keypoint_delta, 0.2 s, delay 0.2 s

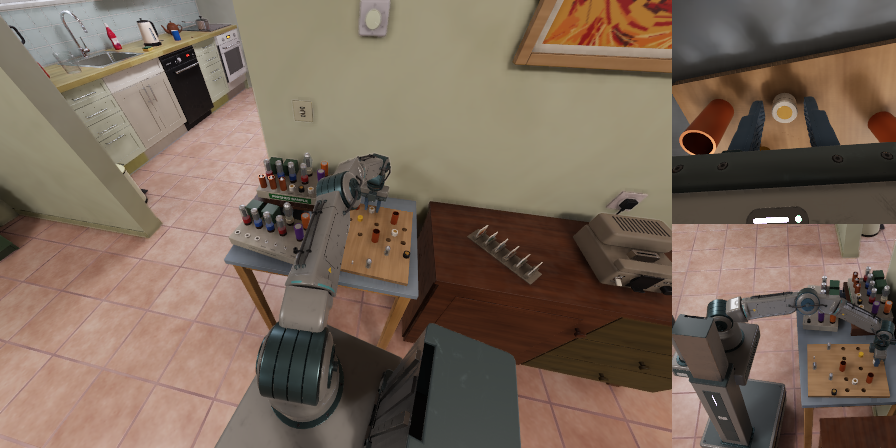R 159 735 781, 0 100 0, 94 0 -35, 39. Base. Head -67 47. Camera 772, 0 73 68, 100 0 0

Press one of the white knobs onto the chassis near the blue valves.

R501502500535500486462501514 B500500500 E500500
